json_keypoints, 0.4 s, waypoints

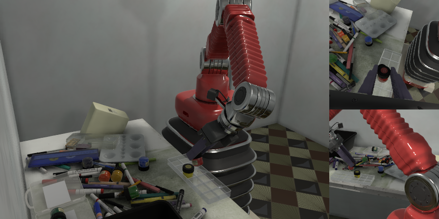R 455 -375 98, -58 -15 -80, -22 97 -2, 36. Camera 1095 -832 561, -81 44 -38, 47 88 2
{"arm": {"points": [524.7, -357.5, 194.1, 460.8, -402.4, 98.8, 448.4, -348.1, 97.8]}}

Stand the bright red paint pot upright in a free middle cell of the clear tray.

{"arm": {"points": [566.6, -325.9, 145.3, 474.5, -360.4, 75.8, 469.5, -341.0, 75.7]}}
